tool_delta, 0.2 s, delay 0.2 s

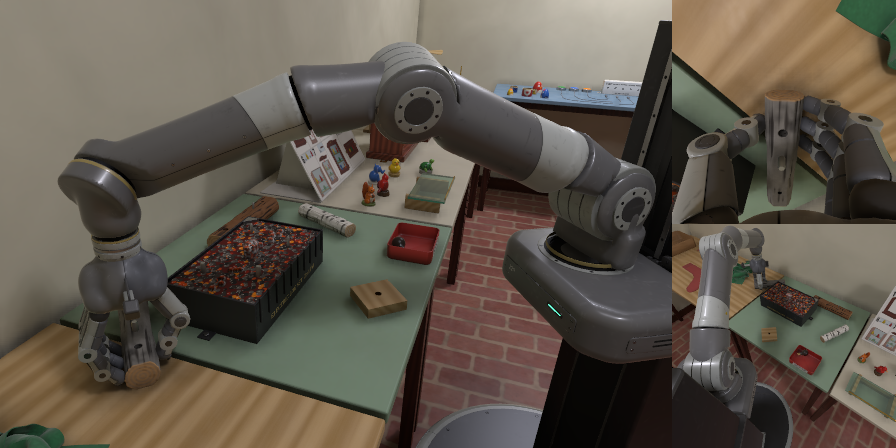R -287 495 583, 0 100 1, -91 0 -41, 42, tips 0 -35 176, 30 31 178, 0 31 178, -30 31 178. Base. Camera 528, 1 43 90, 100 -2 0

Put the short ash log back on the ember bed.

R500500482500500500485t500525492i500488497m500486496r500488497 B500500500
